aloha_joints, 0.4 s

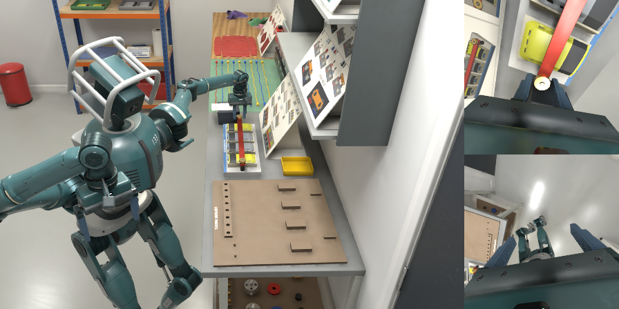R joints 150 58 -111 100 -53 115 -118, 348 -306 402, 0 0 -100, -30 -95 0, 110. L joints 94 127 -96 55 -91 86 -116, -45 782 79, -1 1 -100, -70 -71 0, 37. Torso joints 394. Base. Camera 998 -727 1094, -48 67 -56, 81 59 1
[1.633, 2.210, -1.672, 0.958, -1.584, 1.501, -2.030, 0.34, 2.618, 1.008, -1.931, 1.741, -0.931, 2.006, -2.064, 1.00, 0.394, 0.000, 0.000, 0.000]

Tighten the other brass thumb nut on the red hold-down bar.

[1.639, 2.214, -1.665, 0.963, -1.594, 1.505, -1.156, 0.34, 2.619, 1.007, -1.931, 1.739, -0.930, 2.007, -2.064, 1.00, 0.393, 0.000, 0.000, 0.000]
